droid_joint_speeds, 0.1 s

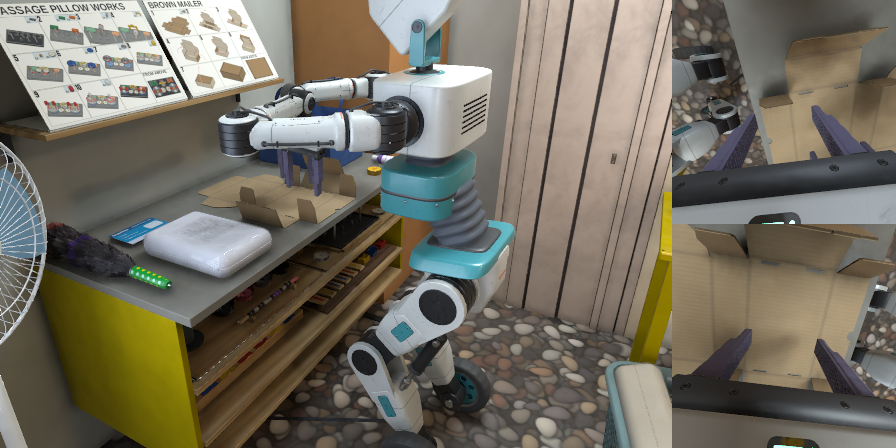R joints 88 12 -88 78 88 -91 -26, 498 -21 91, 0 0 -100, -100 -4 0, 100. L joints 89 39 -87 122 85 -84 -4, 388 93 112, 11 -14 -98, 99 5 11, 86. Torso joints 282. Base. Camera -456 1198 624, 50 -76 -42, -84 -55 -2

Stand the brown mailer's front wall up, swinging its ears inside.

[0.01, 0.01, 0.00, 0.02, 0.00, -0.01, 0.02, 0.22, -0.10, 0.00, 0.13, 0.02, -0.04, -0.09, 0.01, 0.33, -0.002, 0.000, 0.000, 0.00]
